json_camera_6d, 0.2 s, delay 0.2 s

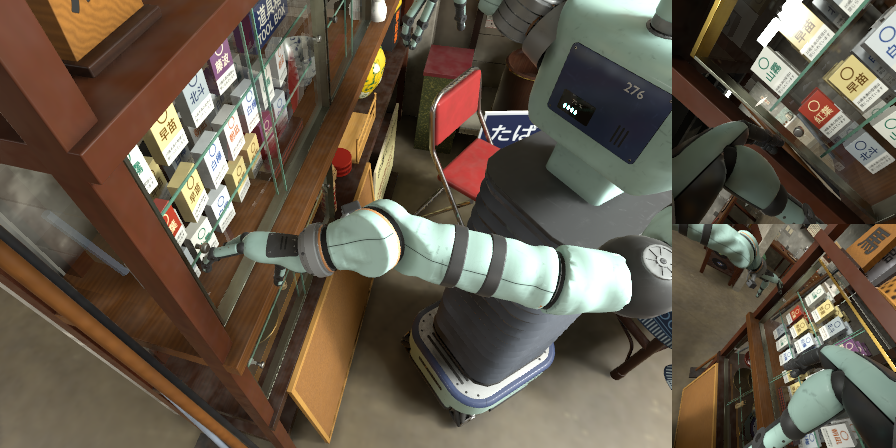R 163 -309 675, 4 61 79, -88 40 -27, 81, tips 13 -10 103, 18 89 104, 3 90 105. L -124 65 575, -50 51 70, 87 32 38, 81, tips 13 10 103, 18 -89 104, 3 -90 105. Camera 1747, -4 -61 -79
{"right": {"position": [0.163, -0.309, 0.675], "rotation": [0.480, 0.683, -0.550, -0.876, 0.402, -0.265], "gripper": 0.081, "thumb": [0.013, -0.010, 0.103], "index": [0.018, 0.089, 0.104], "middle": [0.003, 0.090, 0.105]}, "left": {"position": [-0.124, 0.065, 0.575], "rotation": [0.028, -0.796, 0.605, 0.867, 0.320, 0.381], "gripper": 0.081, "thumb": [0.013, 0.010, 0.103], "index": [0.018, -0.089, 0.104], "middle": [0.003, -0.090, 0.105]}}

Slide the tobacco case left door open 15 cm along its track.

{"right": {"position": [0.163, -0.309, 0.676], "rotation": [0.481, 0.683, -0.550, -0.876, 0.402, -0.266], "gripper": 0.081, "thumb": [0.013, -0.010, 0.103], "index": [0.018, 0.089, 0.104], "middle": [0.003, 0.090, 0.105]}, "left": {"position": [-0.146, 0.066, 0.594], "rotation": [0.026, -0.795, 0.605, 0.866, 0.320, 0.383], "gripper": 0.081, "thumb": [0.013, 0.010, 0.103], "index": [0.018, -0.089, 0.104], "middle": [0.003, -0.089, 0.105]}}
